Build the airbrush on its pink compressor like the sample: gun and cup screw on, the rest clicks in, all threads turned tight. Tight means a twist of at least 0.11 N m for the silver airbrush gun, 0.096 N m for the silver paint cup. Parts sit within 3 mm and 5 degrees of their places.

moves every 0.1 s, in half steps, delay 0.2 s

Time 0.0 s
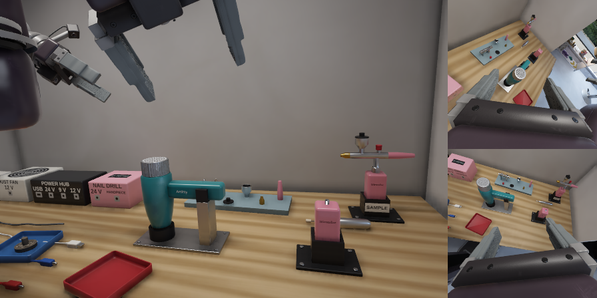C511 R490495328522569569595468502094e458390299 L430494407581558496522465409094e376393394

hold
B499499503
B498496511
B497491522
B495486533
R503500495 B493482542
R503500495 L503498495 B491479551
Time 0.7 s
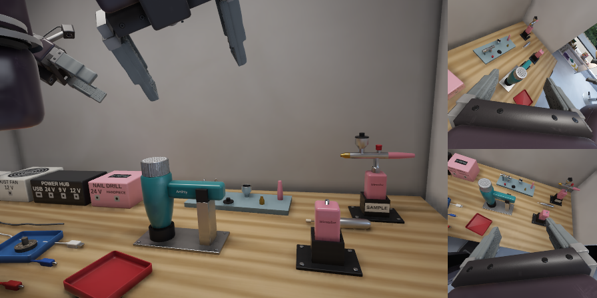C511 R491495330519569570595468506094e460390300 L427494407581558500526464410094e375393392

B490476559
B490473567
B490470572
B489469575
B488468577
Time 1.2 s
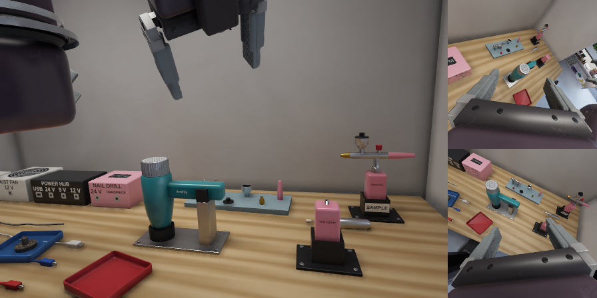C511 R497495341501569573590468529094e475390304 L416494399579558520547464419094e369393371

B488468578
B489468577
B489469575
B489471571
B490473566
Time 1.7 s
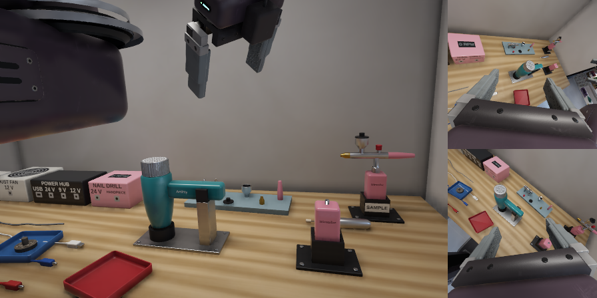C511 R500495355480569570578468554094e489390313 L406494387569558542568465436094e368393347

B491476559
B492479550
B493483541
B495487532
B497492521
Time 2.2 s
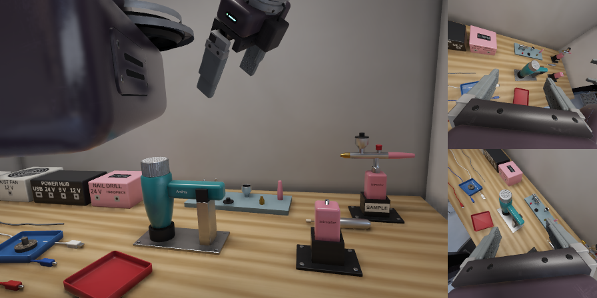C511 R500495365466569564566468568094e496390321 L401494378560558555580465451094e372393332

B498496510
hold
hold
hold
hold
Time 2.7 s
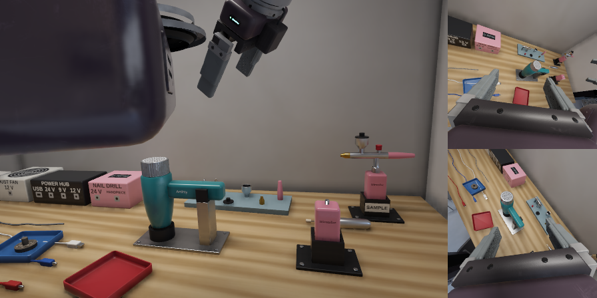C511 R499495368463569562562468572094e499390324 L400494375557558558582465455094e373393327

hold
R496514517489482505500
R491530537475464508460
R485546553457454503460
R486556566445452494465
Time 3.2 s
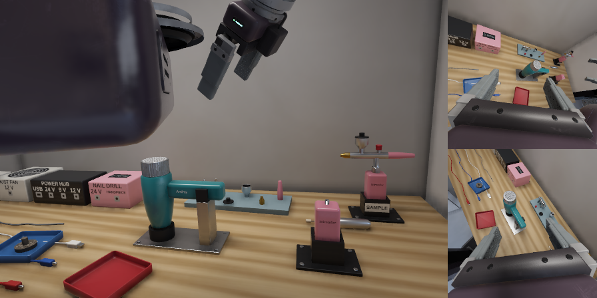C511 R498498371453572550553477582085e504392331 L399494375557558558582465455094e373393327

R488562573444462484500
R493564578452476473500
R494564580465486468500
R494564580477492467500
R494566582486496469500
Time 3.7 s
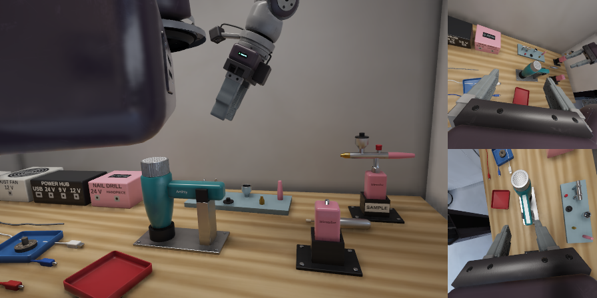C511 R496513389455589499526513596050e505400358 L400494376557559558582465455094e374393327

R495564584492498471500
R491564585499500473500
R488564588504502476500
R484562589507502478500
R482562589511502480500
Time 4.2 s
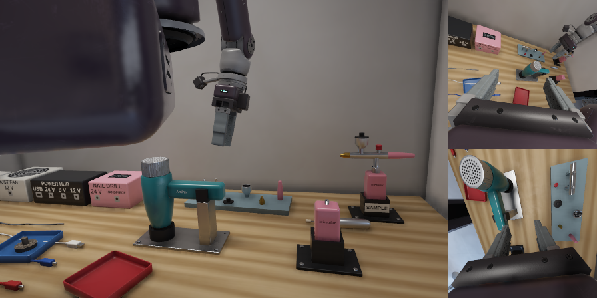C511 R494533415482598488527517595050e494420383 L400494375557559558582465455094e374393327

R480562590514504482500
R480560590514504484500
R482556583513502486500
R485552570512502489500
R487546555
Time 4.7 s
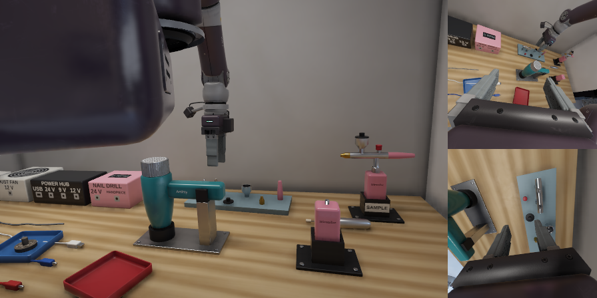C511 R489550439497600496531504595050e486441394 L400494375557559558582465455094e374393327

R492536541
R497520521
hold
hold
R499498498502500499500
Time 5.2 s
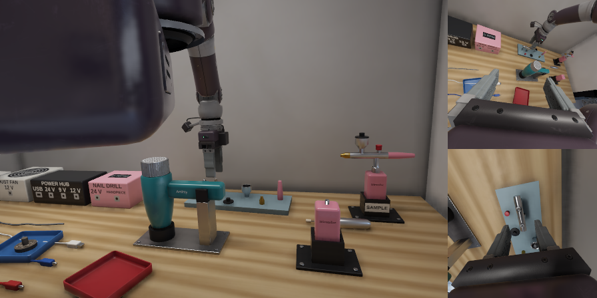C511 R487558449500600499532501595050e484454397 L400494375557559558582465455094e374393327

R499502498502500499490
R499520498
R499538496500500500484
R499544496
R499540496
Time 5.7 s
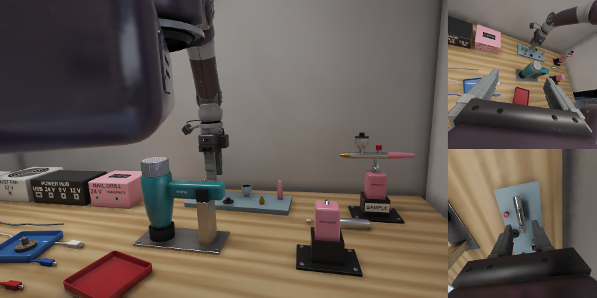C511 R487561449500600500532500595032e484456397 L400494375557558558582465455094e374393327

R499528498502502499500
R499514498
hold
hold
hold
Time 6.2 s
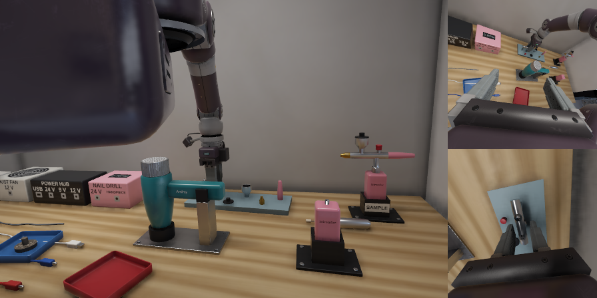C511 R487570448500600500533500595032e483465397 L400494375557559558582465455094e374393327

R499498498500500500468
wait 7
R499496498
hold
hold
hold
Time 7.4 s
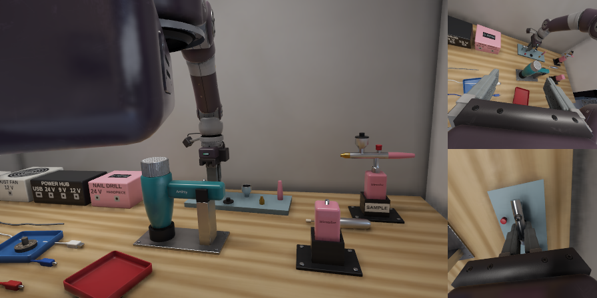C511 R487570448500600500533500595014e483465397 L400494375557558558582465455094e374393327

R501468496500498500500
R504440493500492500500
R515428478500470500500
R529430461498444501500
R539450451498424501500
R546472445498414501500
